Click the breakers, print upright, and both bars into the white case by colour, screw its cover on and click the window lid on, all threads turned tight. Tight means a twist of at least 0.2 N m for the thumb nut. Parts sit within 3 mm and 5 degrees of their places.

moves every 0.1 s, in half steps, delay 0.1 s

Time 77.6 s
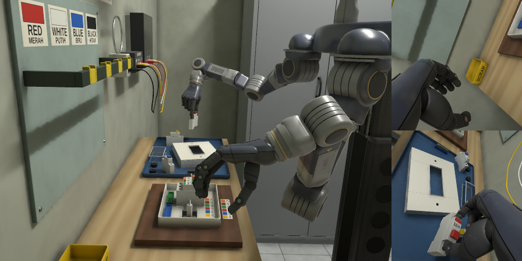C515 R501580621496600503468502405024t515519624i515572625m507544567r491540560l479540554e572550614 L513570390458586473584526452046t515484624i521423625m504422625r488422622l473420609e569590433

R506478399508516523500m500500497r500501498l500501498
R505478395506518528500
R505478395502520530500e536562463
R506476399497520529500m500501499r499501499e533558460
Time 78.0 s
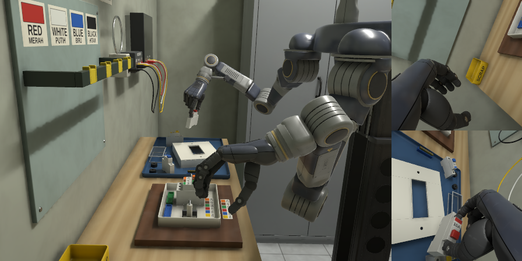C515 R501575600480597511456501410024t515519624i515572625m507544564r490540557l478541552e583565608 L513570390458586473584526452046t515484624i521423625m504422625r488422622l473420609e569590433

R507478401493518529500e527558451
R505482402490518528500
R505482400485518526500r500502499l500500499
R505484400482518523500
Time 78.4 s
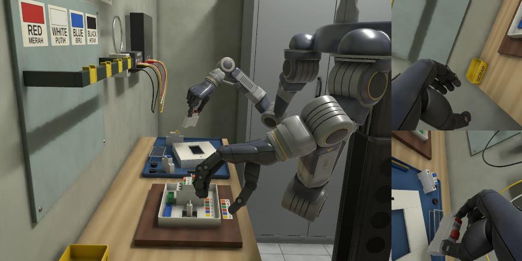C515 R501571578461591512444486418025t515519624i515572625m507545563r490541557l478542551e589578598 L513570390458586473584526452046t515484624i521423625m504422625r488422622l473420609e569590433

R504486398477518517500
R502486399473520507500
R502488399470520502500e494524450
R502492399471518499500
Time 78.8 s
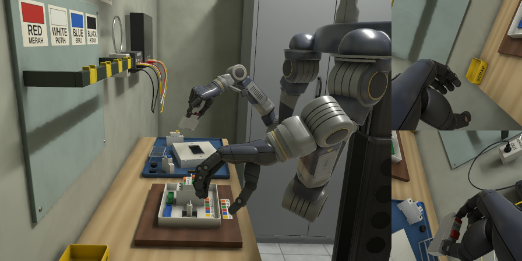C515 R500567555451587504435466432025t515519624i515572625m507545563r490543556l478542551e590588582 L513570390458586473584526452046t515484624i521423625m504422625r488422622l473420609e569590433

R502494399471518499500
R502496399471520497500
R502500399472520495500
R500502400474520491500
